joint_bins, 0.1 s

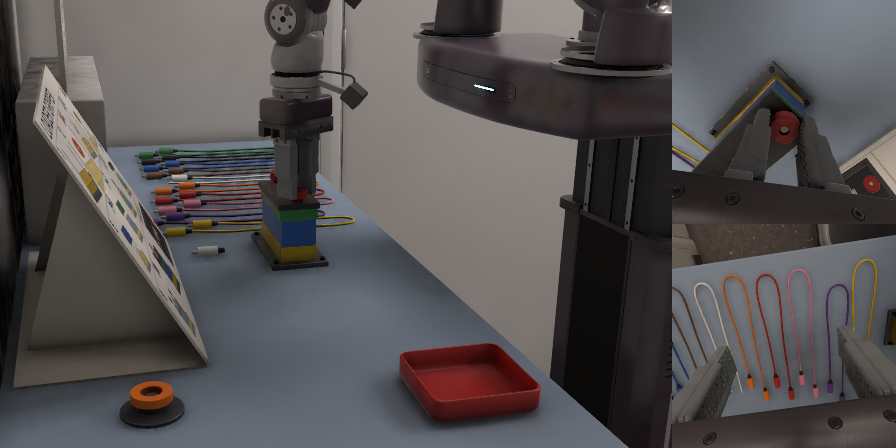R joints 52 14 19 126 0 21 -52, 234 -414 1059, 0 0 -100, 0 100 0, 94. L joints -45 38 26 93 0 24 -15, 340 -89 961, 0 0 -100, 86 51 0, 27. Torso joints 831. Base. Camera 671 1015 1264, -32 -90 -29, -94 33 1

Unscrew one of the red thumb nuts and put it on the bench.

128 128 128 128 128 128 128 255 129 128 128 128 130 128 167 63 128 128 128 128
